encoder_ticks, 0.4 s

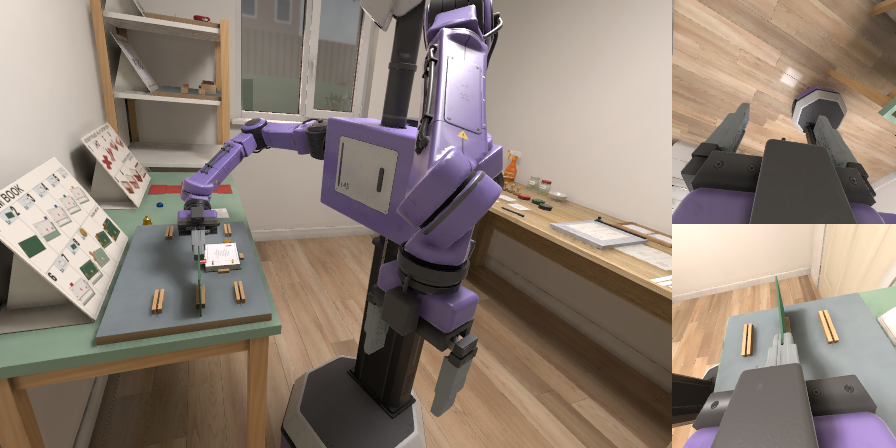R joints 71 79 83 113 -26 -38 -74, 469 -191 868, 27 82 -50, 95 -31 0, 2. L joints 156 -5 -32 112 37 -61 -25, 426 418 996, 0 0 -100, 0 -100 0, 94. Torso joints 717. Base. Camera 704 587 1294, -60 -70 -38, -78 62 10
2859,2947,2994,3334,1750,1619,1204,2,3827,1996,1680,3318,2468,1355,1759,94,717,0,0,2048

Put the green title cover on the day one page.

2896,2970,2997,3355,1740,1585,1273,0,3828,1996,1680,3318,2468,1355,1758,94,717,0,0,2048
